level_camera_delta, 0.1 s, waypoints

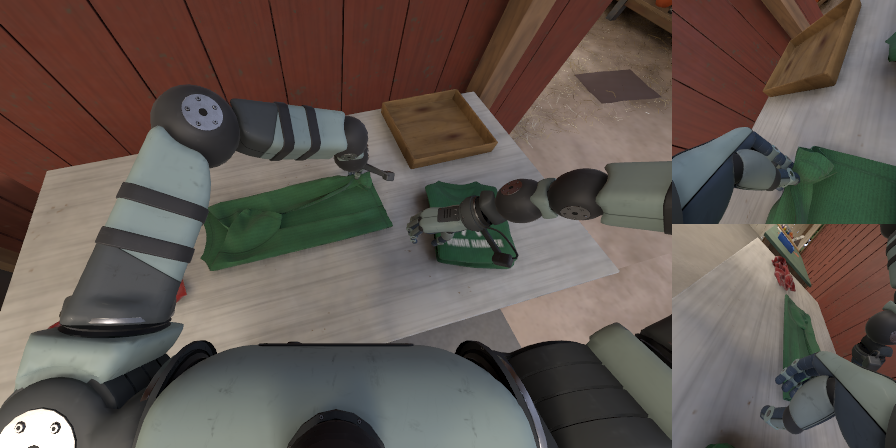R 197 518 233, 0 100 0, -97 0 25, 30, tips 12 18 105, 18 60 106, 3 60 105, -11 61 102. L 61 552 447, 0 100 0, -19 0 -98, 0, tips 10 -33 106, 15 -43 106, 3 -43 106, -11 -38 102. Base. Head 0 62. Camera 1411, 0 88 47, 100 0 0

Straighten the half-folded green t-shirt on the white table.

R500500500500500500501t500499500i500500500m500500500r500499500 L502498509501493500500t504482494i502511496m500505497r500499500 B500500500 E498500
